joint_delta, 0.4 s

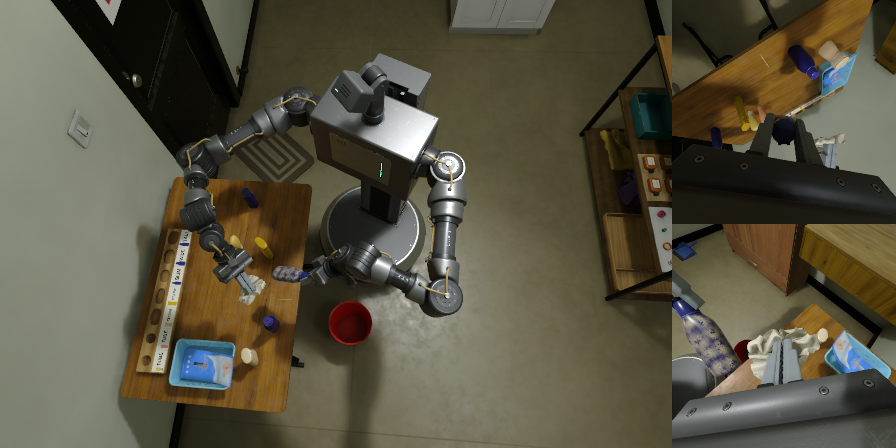R joints 84 35 -68 90 -64 4 -121, 644 -119 1019, 30 64 -70, 95 -18 25, 2. L joints 85 27 -77 120 -66 -23 71, 521 17 981, 39 -55 -73, 85 -9 52, 28. Torso joints 687. Base. Camera 747 338 2344, -30 -23 -93, -50 87 -5

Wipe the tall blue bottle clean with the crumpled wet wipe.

R500500500501500499500498 L500500500500500500500488 B500500478
